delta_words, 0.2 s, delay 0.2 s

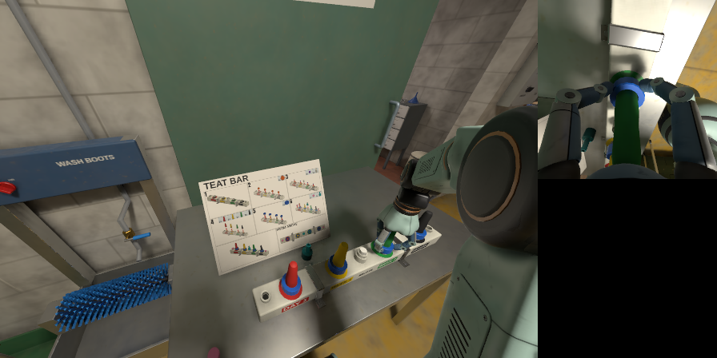R 367 487 353, 0 100 0, -1 0 -100, 44, tips 0 -30 146, 28 11 146, -22 20 146. Base. Camera 575, 0 56 83, 100 0 0

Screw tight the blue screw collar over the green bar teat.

R left 1 up 1 tipaway 0 open 8t500495500i504502500m496502500 B500500500
